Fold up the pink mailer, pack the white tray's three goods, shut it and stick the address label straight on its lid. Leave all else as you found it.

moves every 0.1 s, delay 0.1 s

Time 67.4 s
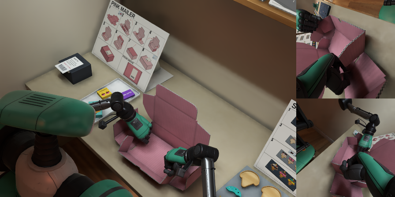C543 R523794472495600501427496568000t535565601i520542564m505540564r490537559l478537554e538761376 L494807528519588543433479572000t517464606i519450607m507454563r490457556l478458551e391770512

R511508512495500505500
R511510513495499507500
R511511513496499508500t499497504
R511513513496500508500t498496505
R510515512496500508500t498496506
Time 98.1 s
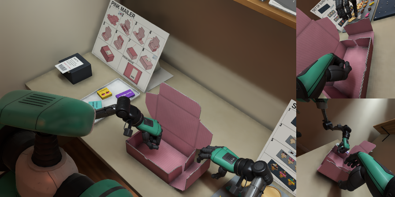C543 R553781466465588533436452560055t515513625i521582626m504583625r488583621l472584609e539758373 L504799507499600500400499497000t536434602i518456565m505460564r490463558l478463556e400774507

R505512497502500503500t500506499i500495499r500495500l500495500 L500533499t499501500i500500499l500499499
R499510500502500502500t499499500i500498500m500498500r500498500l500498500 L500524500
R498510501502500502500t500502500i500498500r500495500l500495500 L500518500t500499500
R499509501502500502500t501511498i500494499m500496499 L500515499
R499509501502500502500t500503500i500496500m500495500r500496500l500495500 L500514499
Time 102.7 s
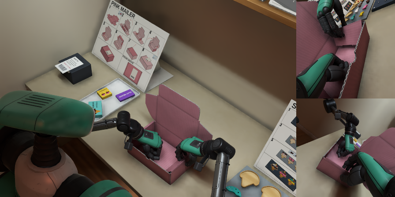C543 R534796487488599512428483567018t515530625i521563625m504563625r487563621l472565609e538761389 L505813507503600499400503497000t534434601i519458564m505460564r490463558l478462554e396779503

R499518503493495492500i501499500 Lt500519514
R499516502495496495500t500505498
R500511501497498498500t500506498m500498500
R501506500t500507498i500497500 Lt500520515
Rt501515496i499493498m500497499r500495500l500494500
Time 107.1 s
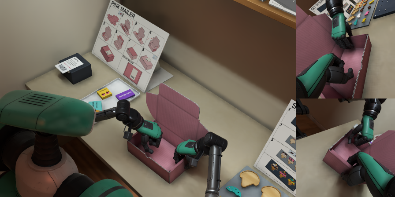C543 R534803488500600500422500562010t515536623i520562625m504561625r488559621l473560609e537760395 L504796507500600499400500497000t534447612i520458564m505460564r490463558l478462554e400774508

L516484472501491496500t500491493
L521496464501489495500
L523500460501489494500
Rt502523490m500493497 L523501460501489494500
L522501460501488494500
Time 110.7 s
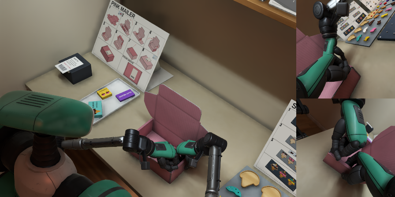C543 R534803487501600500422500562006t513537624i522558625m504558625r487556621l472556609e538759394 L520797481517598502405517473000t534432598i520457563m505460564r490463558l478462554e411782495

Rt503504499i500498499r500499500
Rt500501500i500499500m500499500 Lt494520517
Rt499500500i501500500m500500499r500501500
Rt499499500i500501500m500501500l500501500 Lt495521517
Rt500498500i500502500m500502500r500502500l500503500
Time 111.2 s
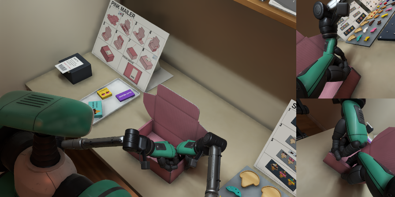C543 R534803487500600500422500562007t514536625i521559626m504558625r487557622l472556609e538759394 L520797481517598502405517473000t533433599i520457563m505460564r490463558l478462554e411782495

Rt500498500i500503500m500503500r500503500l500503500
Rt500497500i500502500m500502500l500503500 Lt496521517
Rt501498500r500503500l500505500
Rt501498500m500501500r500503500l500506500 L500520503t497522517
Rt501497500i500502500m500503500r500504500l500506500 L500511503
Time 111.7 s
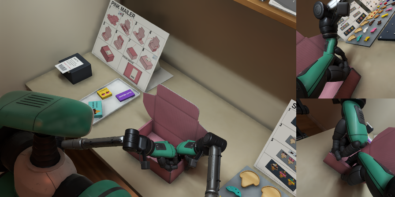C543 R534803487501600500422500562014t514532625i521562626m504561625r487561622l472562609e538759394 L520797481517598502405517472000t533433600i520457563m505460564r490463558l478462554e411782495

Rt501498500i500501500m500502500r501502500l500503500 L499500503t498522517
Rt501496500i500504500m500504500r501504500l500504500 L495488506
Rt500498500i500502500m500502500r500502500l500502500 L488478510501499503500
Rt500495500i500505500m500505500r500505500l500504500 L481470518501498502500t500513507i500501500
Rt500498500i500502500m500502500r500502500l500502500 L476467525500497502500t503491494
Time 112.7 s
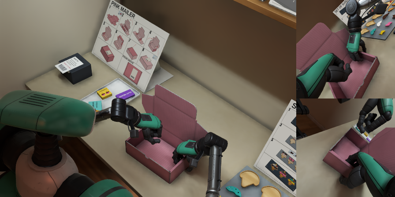C543 R534803488500600500422500562033t515523625i521571626m504571625r487571622l472573609e538759394 L502779504506600501408506462000t535437604i520458563m505460564r490463558l478462554e402775507

L474493539498494505500t500498498
L484496524499496503500
L494499508
L500500500500500501500
hold
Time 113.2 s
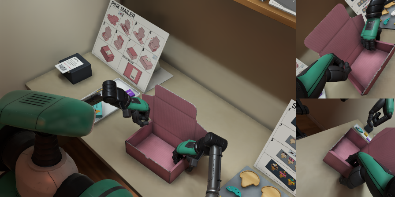C543 R534803488500600500422500562033t515523625i521571626m504571625r487572622l472573609e538759394 L493776517501600499411500455000t534435602i520458563m505460564r490463558l478462554e398772510

L500501500
hold
hold
R499500499
hold
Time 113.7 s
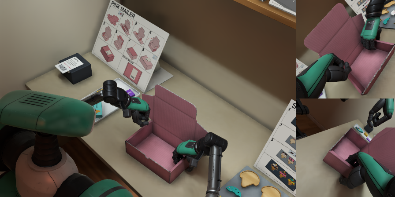C543 R534803488500600500422500562033t515523625i521571626m504571625r487572622l472573609e538759394 L493776517500600499410500456000t535435602i520458563m505460564r490463558l478462554e398772510

R499500499
hold
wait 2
Lt500501502i500503504m500500501
Lt499512511i500506525m500502512r500501502l500501501
Lt494538523i501489551m500490540r500501527l502505513
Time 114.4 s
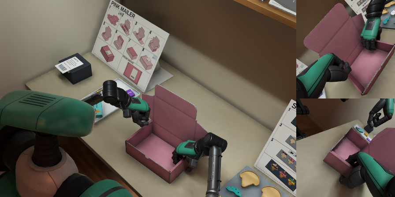C543 R534803487500600500422500562033t515523625i521571626m504571625r487572622l472573609e538759394 L493776517500600499410500456000t535437604i520460566m505460565r490463559l478462555e398772510

Lt486557521i502451557m499459556r498480556l500494541
Lt487557509i503437536m499436544r497436557l495459551
Lt487539498i500454507m499447518r498436533l493434532
Lt492521496i498479497m499473502l495446506
Lt494509497i499490497m500490499r500485498l498475495
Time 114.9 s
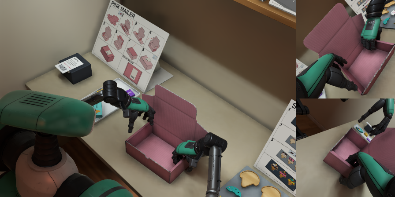C543 R534803487500600500422500562033t515523625i521571626m504571625r487572622l472573609e538759394 L493776517500600499410500456085t521503626i522404627m504404626r487412624l475426610e398772510

Lr500491498l500489495
hold
R500493500 L491500507500496500500t500499500i500499500m500501500r500498499l499497499
R500480500 L475500520500490500500i500501500
R500468499 L464500529500487500500t500497501i500503501m500503500r500503500l500502501
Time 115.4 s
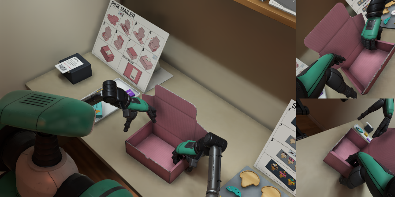C543 R534801487500600500422500562033t515523625i521571626m504571625r487572622l472573609e538758394 L490777519500600499412500452096t515511623i521395625m504394625r488394622l472396603e393772510

R500461499 L461500532500486500500
R504461495503500503500t500501500i500499500m500499500r500499500l500499500 L464500534500487500500t500496501i500503501m500501500r500503500l500502501
R511466488507501509500 L467501536500489500500t500498501i500501500m500503500r500502500
R516473481509502512500t500504499m500501500r500498500l500498500 L471501538501492501500t500497501i500502500m500501500r500503500
R517479480510503513500t501508499i499497500m500499500 L475502540501494501500t500493501i500502500m500502500l500502501
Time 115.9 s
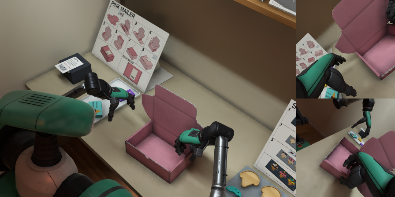C543 R536784485495600505422493563032t515523625i521570626m504570625r487571622l472573609e541754391 L472777536501600499425500434095t515508624i521399626m504397625r488398622l472399604e379771510

R517484480511503513500t500501500i500499500m500500501r500497500l500498500 L478502543500496500500t500498500m500503500r500502500l500498499
R517485481511502513500t500503499i500497499m500498500r500498500e499501477 L481503544500498500500m500501500r500503500l500501501
R513488485508502510500t500498500i500499500m500498500 L483503544t500497500i500503500m500502500r500504500l501504502
R506494493504501505500t500501500i500498500m500499500 L484503544501501500500t500497500i500504500m500505500l500501500
Rt500504500i500498500m500499500 L485503545t500497499i500504499r500504500l500502501
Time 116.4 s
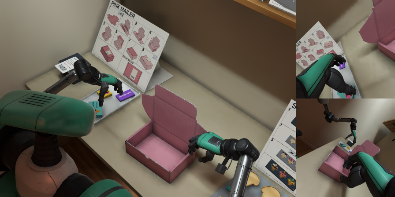C543 R544774476473593524430464562025t515528624i521567625m504569625r487568622l472570609e541755379 L460778559501600499429500429088t515504625i521402626m504400625r488403622l472401605e372766511

Rt500498501i500501500m500499500 L486503546501501500500t500501500i500499500m500500501l500502501
R500500500i500501500 L486503546501502500500t500495500i500502500m500502500r500504500l500505503
Rm500499500 L486503545t500497500i500503500m500503500r500502500l500499500
Rt500499500 L490502534i500504500m500504500l500502501
L495501516t500498500i500501500m500501500
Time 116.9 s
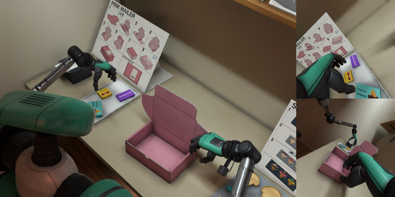C543 R544773475472593525431463561026t515526625i521567625m504568625r487568622l472570609e541755378 L452780583501600499427500432077t515498625i521407626m504406625r488408621l472406607e374762515

Lt500494500i500503500m500502500l500502501
Lt500499500i500501500m500501500
L500499499500501500500t500502500m500501500
Li500499500
L500500500500500500500
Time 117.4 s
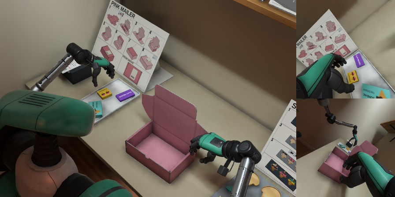C543 R544773475472593525431463561026t515526625i521567625m504568625r487568622l472570609e541755378 L450780588501600500427501432072t515496625i521409625m504408625r488408621l472407608e376761516

hold
L500502501500501500500
L498515511500507499500
L497530521501512499500
L498540518501510499500
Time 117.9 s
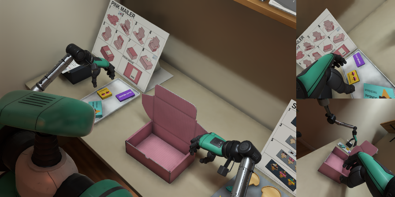C543 R544773475472593525431463561026t515526625i521567625m504568625r487568622l472570609e541755378 L450785591502600500422501437074t515497625i521409625m504408625r488408621l472407608e376761516

L499541508
L499535501500501500500
L499526500
L500521500
R500500500 L500518500
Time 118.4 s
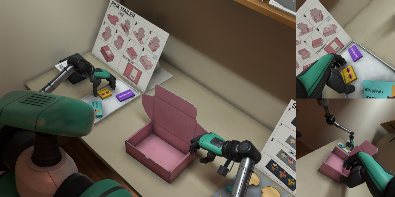C543 R544773475472593525431463561026t515526625i521567625m504568625r487568622l472570609e541755378 L449804594502600500418501443074t515497625i521409625m504408625r488408621l472407608e379765514

L500510500
hold
hold
Lt500499500i500501500r500502500l500502501
L500499500t500494500i500503500m500502500r500505500l500503501
Lt500490500i500505500m500503500
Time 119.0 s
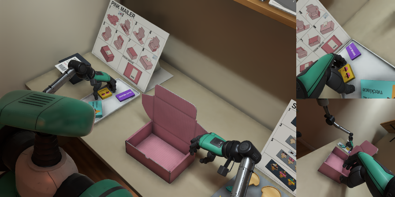C543 R544774475472593525431463561026t515526625i521567625m504568625r487568622l472570609e541755378 L449807594502600500418501443072t515496625i521410625m504408625r488410621l472409609e380766514

Lt501488500i500506500m500504500
Lt500493500m500504500r500503500l500503500
Lt500492500i500506500m500506500
Lt500503500i500502500m500502500r500502500l500503500
Lt500504500m500503500r500502500l500502500
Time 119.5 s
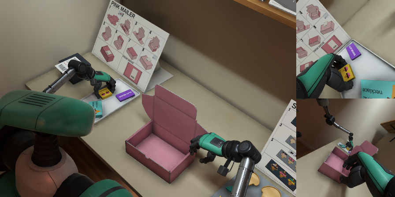C543 R544774475472593525431463561026t515526625i521567625m504568625r487568622l472570609e541755378 L449807594502600500418502442053t515485625i521418625m504415625r488415621l472413609e380766514

Lt500500499i500503500m500503500r500503500l500503500
Lt500497500i500505500m500508500r500505500l500506500
Lt500496500i500505500m500505500r500505500l500506500
Lt500496500i500505500m500505500r500505500l500506500
Lt500498500i500501500m499500500r500507500l500505500
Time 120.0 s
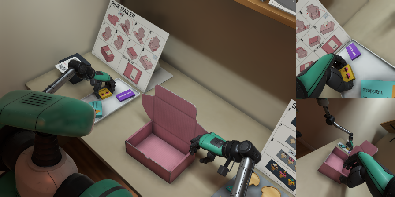C543 R544774475472593525431463561026t515526625i521567625m504568625r487568622l472570609e541755378 L449807594502600500418502442050t515486624i521422626m504421626r488421622l472421609e380766514

Lt500494499i500502499m500501499
Lt500489498i500504499m500502499r500501500
Lt500487498i500505499r500501500
L500498499i500506500m500503500l500501500
L500493499i500507500m500504500
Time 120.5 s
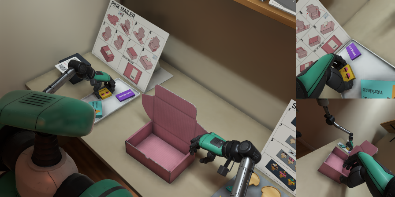C543 R544774475472593525431463561026t515526625i521567625m504568625r487568622l472570609e541755378 L449807594502600500418502442048t516484624i521422625m504422625r488422622l472425609e380766514

L499487500
L499479500
L500472500
L500469500
L500468500
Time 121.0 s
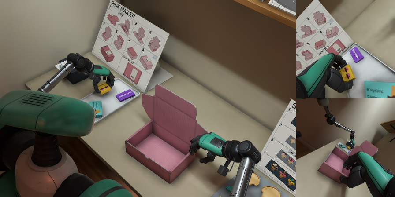C543 R544774475472593525431463561026t515526625i521567625m504568625r487568622l472570609e541755378 L449795594502600500418502442047t516485624i521423626m504422626r488422622l472425609e379763515

L500468499
L502468495
L505471483500499500500
L508476469500498500500
L511486457500497500500
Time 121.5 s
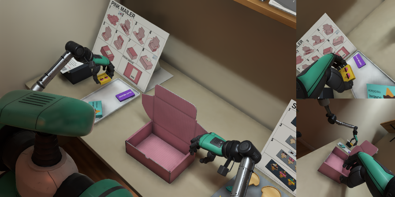C543 R544774475472593525431463561026t515526625i521567625m504568625r487568622l472570609e541755378 L451780589502600501419502442047t516485624i521423626m504422626r488422622l472425609e378760517

L513494450499496500500
L514499448499496501500
L515499448499496501500t499489499
L516499449499496500500
L517499450499496500500
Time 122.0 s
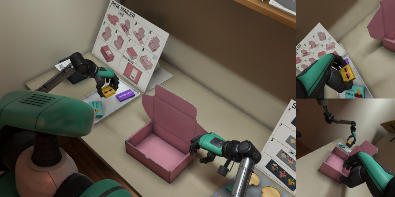C543 R544774475472593525431463561026t515526625i521567625m504568625r487568622l472570609e541755378 L458777563501600501424502436047t515485624i521423626m504422626r488422622l472425609e371764512

L519500451499496500500
L522500453499496500500
L526501456500497500500
L529501459500497500500
L532502462499497500500
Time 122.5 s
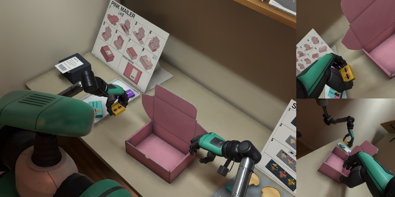C543 R544774475472593525430463561026t515526625i521567625m504568625r487568622l472570609e541755378 L471778537501600501428501430047t515485624i521423626m504422626r488422622l472425609e377770510

L534503465499498500500
L536504468500498500500
L538504469500498499500
L539504470500498499500e539502494
L537505471501498499500
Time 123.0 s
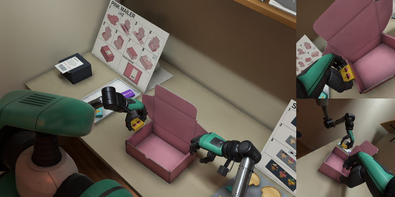C543 R544774475472593525430463561026t515526625i521567625m504568625r487568622l472570609e541755378 L493780518502600500432501427047t515485624i521423626m504422626r488422622l472425609e401774507

L529510477
L520514485500499500500
L510510493
L503503498
hold
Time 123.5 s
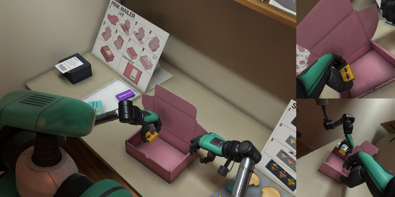C543 R544774475472593525431463561026t515526625i521567625m504568625r487568622l472570609e541755378 L503785511501600501433502425047t515485624i521423626m504422626r488422622l472425609e410776504

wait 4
L500499500
hold
hold
hold
L500513500
L501528501
L501534501
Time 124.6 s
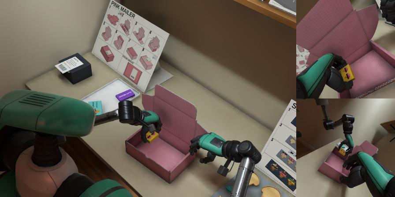C543 R544774475472593525431463561026t515526625i521567625m504568625r487568622l472570609e541755378 L503788511501600501433501426047t515485624i521423626m504422626r488422622l472425609e408777502

L501532501
L501529500
L500525500
L500518501500499499500
L500513500e496501500
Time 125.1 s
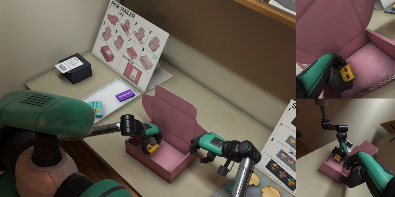C543 R544774475472593525431463561026t515526625i521567625m504568625r487568622l472570609e541755378 L503803511501600501433501425047t515485624i521423626m504422626r488422622l472425609e404781500

L500506500
L500502500
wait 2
Lt500491499i500504499m500503499
Lt500497500i500501500m500501500r500501500
Lt500501500i500499500m500499500r500499500l500499500
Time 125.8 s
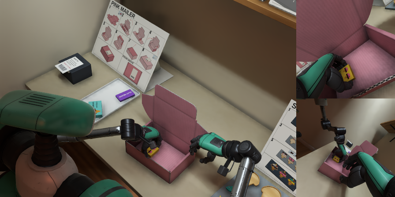C543 R544774475472593525431463561026t515526625i521567625m504568625r487568622l472570609e541755378 L503807511502600501434502425048t515485624i521423625m504422625r488422622l472425609e403781500

Lt500501500i500499500m500498500r500498500l500498500
Lt500502500i500498500m500498500r500498500l500497500
Lt500502500i500498500m500497500r500497500l500497500
Lt500505500i500494500m500495500r500494500l500494500
Lt500505500i500494500m500494500r500494500l501491500
Ll501493500
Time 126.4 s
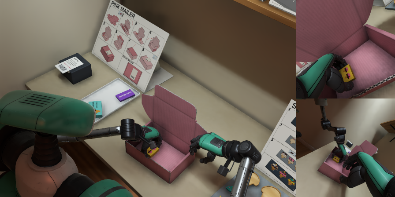C543 R544774475472593525431463561026t515526625i521567625m504568625r487568622l472570609e541755378 L503807511502600501434502425056t515489624i521419626m504418626r488418622l472421609e403781500

hold
L500498500l500499500
L500490500l500499500
L500480500l500499500
L499469500l500499500
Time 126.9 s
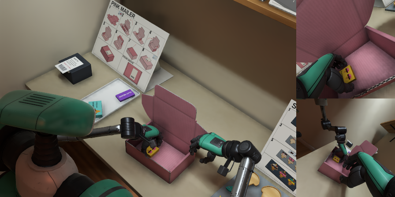C543 R544774475472593525431463561026t515526625i521567625m504568625r487568622l472570609e541755378 L503804511502600501434502425064t515493624i521414626m504414626r488414622l473413609e403781500

L499462500l500499500
L500459500
L498459501i500499500r500499500
L490462507500502501500
L480469515500504501500t500501500i500498500m500499500r500498500l500499500
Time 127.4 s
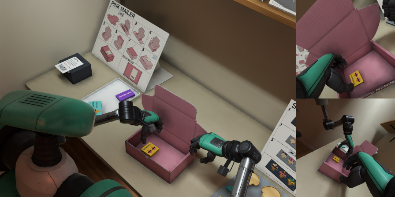C543 R544774475472593525431463561026t515526625i521567625m504568625r487568622l472570609e541755378 L503783512502600501434502425064t515493624i521414626m504414626r488414622l473412609e409776503

L469481523500505501500e473492515
L461493529500506500500t500502500i500498500m500498500r500498500l500498500
L458498531499507500500
L458500531499508501500t500502500i500498500m500497500r500498500l500498499
L459500532500509501500m500498500
